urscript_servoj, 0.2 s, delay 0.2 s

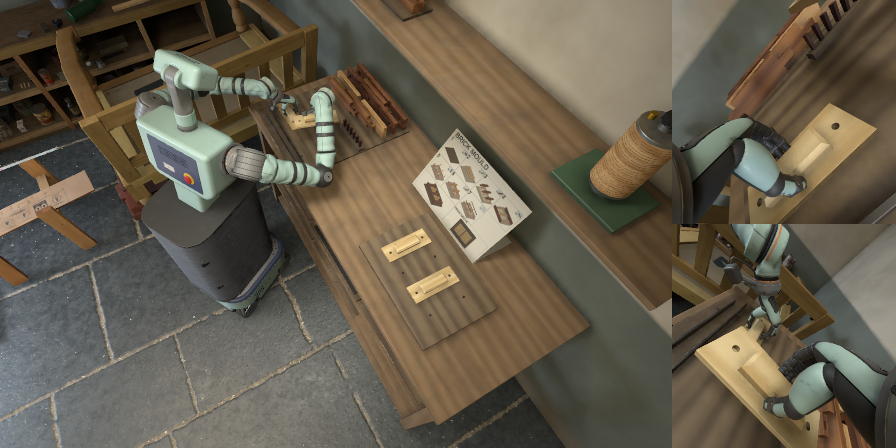R joints 46 40 -4 109 103 -118 32, 525 -208 142, 0 1 -100, 68 73 1, 31, tips 12 18 105, 17 62 105, 3 62 106. L joints 73 28 -60 87 64 -78 66, 574 -32 32, 0 -1 -100, -87 49 -1, 34, tips 12 -15 105, 18 -61 106, 3 -61 105. Torso joints 192. Base. Camera -482 -945 1388, 42 26 -87, 53 -85 0
servoj([0.8089, 0.7060, -0.0660, 1.9060, 1.8007, -2.0624, 0.5635]) # right
rq_move(156) # right
set_thumb([0.012, 0.018, 0.105]) # right
set_index([0.017, 0.062, 0.105]) # right
set_middle([0.003, 0.062, 0.106]) # right
servoj([1.2785, 0.4814, -1.0476, 1.5236, 1.1155, -1.3637, 1.1444]) # left
rq_move(147) # left
set_thumb([0.012, -0.015, 0.105]) # left
set_index([0.018, -0.061, 0.106]) # left
set_middle([0.003, -0.061, 0.105]) # left
set_torso([0.192])
set_base([0.000, 0.000, 0.0000])

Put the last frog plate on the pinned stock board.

servoj([0.8093, 0.7067, -0.0661, 1.9066, 1.8016, -2.0627, 0.5645]) # right
rq_move(203) # right
set_thumb([0.012, 0.034, 0.101]) # right
set_index([0.017, 0.057, 0.104]) # right
set_middle([0.003, 0.052, 0.103]) # right
rq_move(204) # left
set_thumb([0.013, -0.033, 0.101]) # left
set_index([0.018, -0.049, 0.102]) # left
set_middle([0.004, -0.054, 0.103]) # left
set_base([0.000, 0.000, 0.0002])
